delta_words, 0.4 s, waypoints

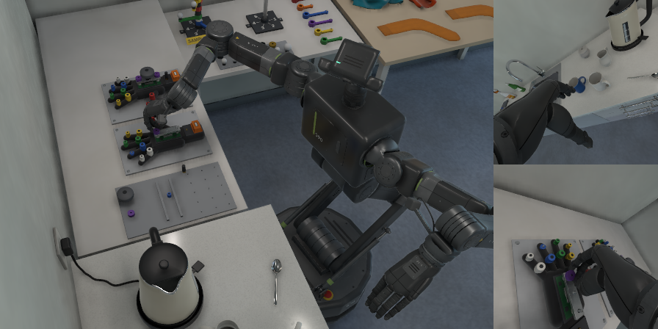R -263 1313 1186, -1 100 0, -91 -1 41, 0, tips 5 42 121, 25 60 126, 6 49 121, -10 42 57, -22 41 51. L 357 1051 482, 0 100 0, 83 0 55, 96, tips 15 12 123, 21 -106 124, 4 -106 125, -13 -107 122, -28 -104 102. Base. Camera 2250, 3 78 62, 100 -4 0

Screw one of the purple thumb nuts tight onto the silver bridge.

R near 6 ccw 36 tipright 1 open 31t513481504i498508499m501522505r500498509l500498506 L left 1 down 1 near 2 tipaway 0 B500500501
